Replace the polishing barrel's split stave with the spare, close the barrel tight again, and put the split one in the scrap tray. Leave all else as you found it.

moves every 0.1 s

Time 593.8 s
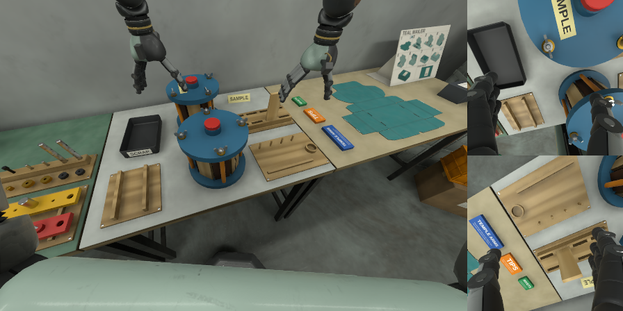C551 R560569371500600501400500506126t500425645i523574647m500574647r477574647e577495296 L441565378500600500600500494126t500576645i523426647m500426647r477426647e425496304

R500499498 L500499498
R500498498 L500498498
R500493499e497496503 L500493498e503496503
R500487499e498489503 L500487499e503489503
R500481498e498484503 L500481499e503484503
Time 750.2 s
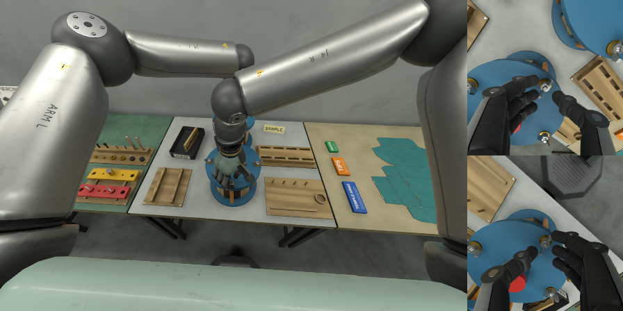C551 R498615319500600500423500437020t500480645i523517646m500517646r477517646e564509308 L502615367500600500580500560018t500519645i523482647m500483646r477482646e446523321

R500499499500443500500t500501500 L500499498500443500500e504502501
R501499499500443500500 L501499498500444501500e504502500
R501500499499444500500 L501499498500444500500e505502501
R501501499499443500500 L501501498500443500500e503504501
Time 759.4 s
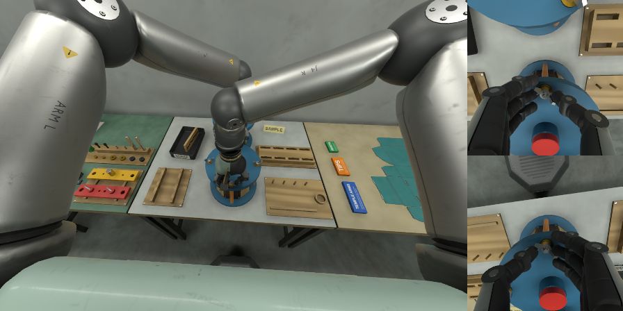C551 R498620319500600500403500523020t500481645i523517646m500518647r477517646e565519312 L502620367500600500596500472020t500519645i523482647m500482647r477482646e454512315

R500500500500556500500 L500499500500556499500e505499498
R500499500501553500500 L500499500500553500500t500499500m500502499
R500498499501517500500m500499500e501501500 L500498500500517500500e496509506
R500496499500472500500 L500496499500472500500e481526516
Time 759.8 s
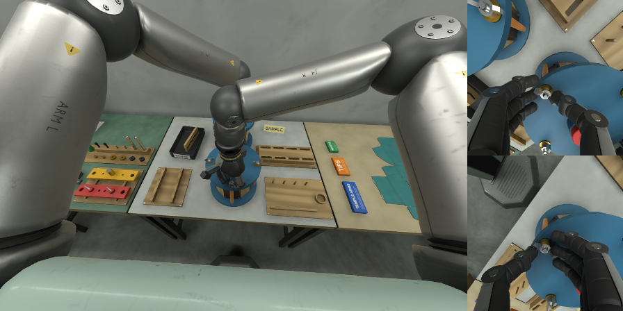C551 R498620319500600500434500575020t500481645i523517646m500518647r477517646e566522314 L502620367500600500562500422019t500519645i523482647m500482647r477482646e455511315

R499494499499447500500 L499494499500446500500t500500499m500502499e480527515
R499492498499442500500 L498492498500441500500t500501500
R500491498500440500500e498483493 L499491497500440501500m500500501
R501492498500442500500e497483493 L500492497500443501500
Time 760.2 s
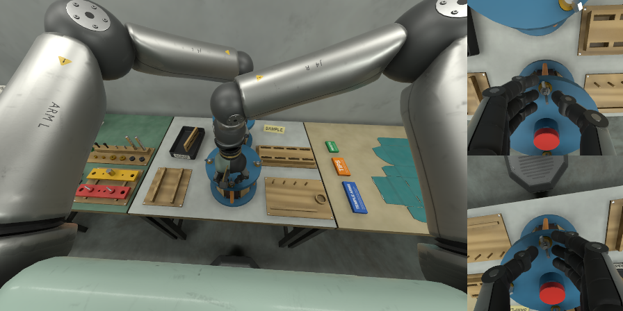C551 R498617319500600500400500503019t500481645i523517646m500517646r477517646e565515311 L502617367500600500600500493018t500519645i523482647m500483646r477482646e448520319

R501495498499459500500e498489495 L500494498500459500500
R500498499499484500500 L500498499500484500500
R499499499500497500500
R500499499
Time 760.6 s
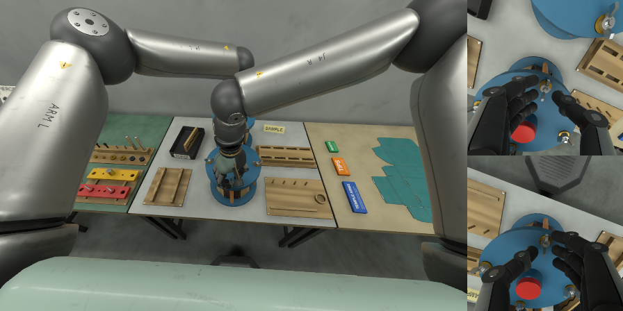C551 R498616319500600500406500466019t500481645i523517646m500517646r477517646e565512309 L502616367500600500596500529018t500519645i523482647m500483647r477482646e447522320

R501499498500499500500 L500499498500499500500
R500498498500481500500 L500498498500480500500
R500497499500457500500 L500497498500457500500
R500498499500445500500e495487494 L500497498500445500500e501508503
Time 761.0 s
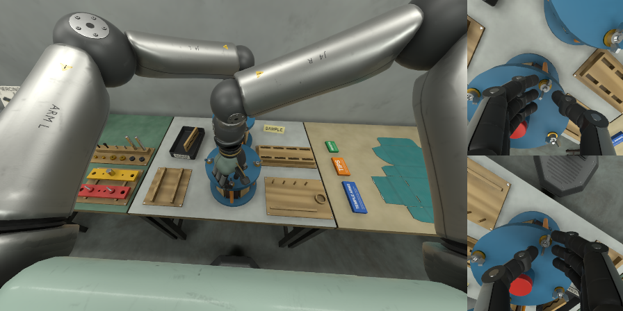C551 R498615319500600500414500449019t500481645i523517646m500517646r477517646e564510308 L502615367500600500588500548018t500519645i523482647m500483647r477482646e446524321

R500499499499442500500 L500498499500442500500e502503501
R501499498499444500500 L500499498500444501500e504502500
R501499499500443500500 L500500498500443501500e504501500
R501500499500444500500 L501500499500444500500
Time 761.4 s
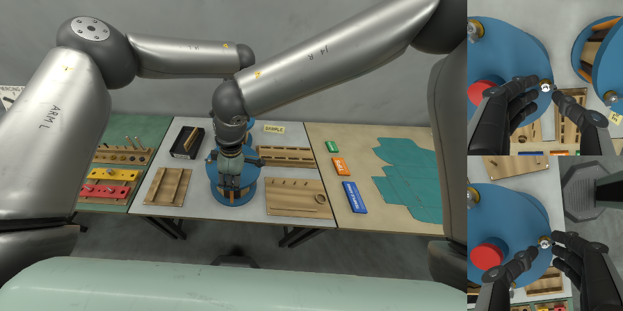C551 R499615319500600500493500400019t500481645i523517646m500517646r477517646e562504305 L503615366500600500511500599018t500519645i523482647m500483647r477482646e446524321

R500501499499444500500 L500501499500445500500e502504501
R500505499499443500500 L500505499500443500500
R501509499500442500500e490493495 L501508499500442500500
R501510499500467500500 L500510499500467500500
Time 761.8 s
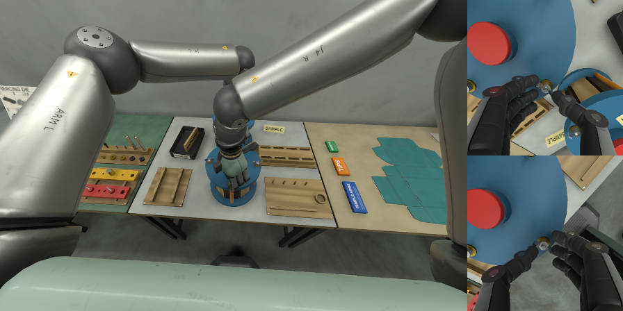C551 R499617319500600500562500422019t500481645i523517646m500517646r477517646e558501303 L503616367500600500441500581018t500519645i523482647m500483647r477482646e446528323

R500508499500515500500m500501500 L499508499500515500500
R500505499500547501500 L500505498500547500500
R501502499501559500500e508515510 L501502498500558500500
R501500499501561500500 L501500498500560500500m500500499
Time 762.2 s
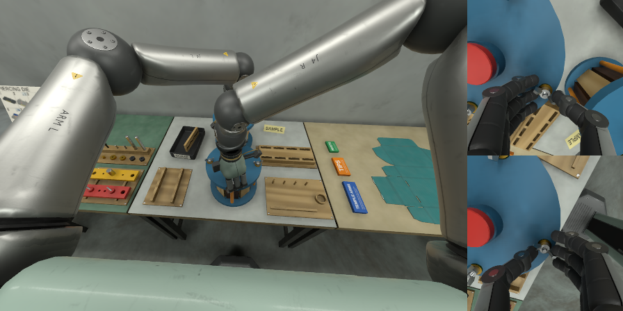C551 R499620319500600500530500405020t500481645i523517646m500518647r477517646e560505306 L503620366500600500474500597019t500519645i523482647m500483647r477482646e447527322

R500500498501560500500 L500499498500560500500
R500500499500560500500e507514508 L500499499501560499500
R501500499500560500500 L501500499500560499500
R500500498501559500500 L500499499500560500500
